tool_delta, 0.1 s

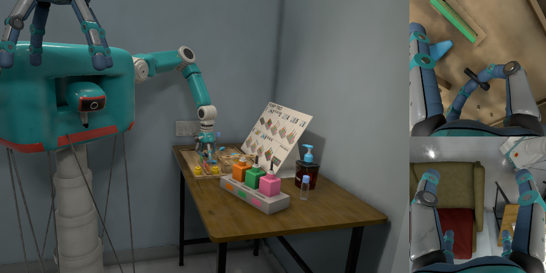R -193 6 410, 0 100 0, 54 0 84, 126, tips 0 -73 123, 72 0 123, 0 72 123, -72 0 123. L 20 450 1325, 0 100 0, -97 0 -25, 4, tips 0 9 110, 87 0 116, 0 -8 110, -85 0 117. Base. Camera 1222, 1 26 97, 100 -3 0

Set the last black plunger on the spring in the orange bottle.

R500500500 L499500491500500500496t500499499i500500501m500503498r504500503 B500500500
